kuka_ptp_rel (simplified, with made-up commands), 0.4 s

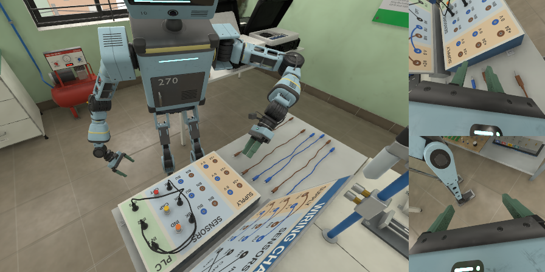R joints -6 31 -12 46 121 -52 34, 75 -374 481, 27 63 -73, 90 -44 -5, 110. L joints 100 62 -97 108 102 -30 105, 521 190 935, 35 -67 -66, -83 10 -54, 41. Torso joints 453. Base. Camera 952 -153 1512, -69 24 -69, 31 95 3

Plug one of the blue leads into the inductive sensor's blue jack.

R: PTP_REL {A1 0.19, A2 -0.12, A3 -0.04, A4 -0.49, A5 -0.01, A6 -0.14, A7 -0.19}
L: PTP_REL {A1 -3.45, A2 -4.41, A3 2.86, A4 -16.15, A5 20.69, A6 -7.13, A7 3.19}
